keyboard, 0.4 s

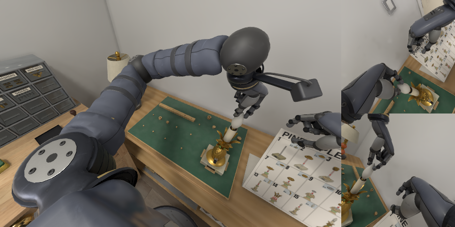R 357 284 206, -4 87 49, -7 -49 87, 17, tips 15 25 125, 15 69 125, 6 43 74, -10 40 66, -21 39 59. L 223 267 263, 1 100 1, -86 1 -52, 0, tips 4 -37 124, 25 -55 126, 7 -44 71, -10 -41 65, -21 -40 58. Base. Camera 613, 0 71 71, 100 0 0

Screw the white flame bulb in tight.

L> z6 thumb -4 14 2 index 3 -14 2
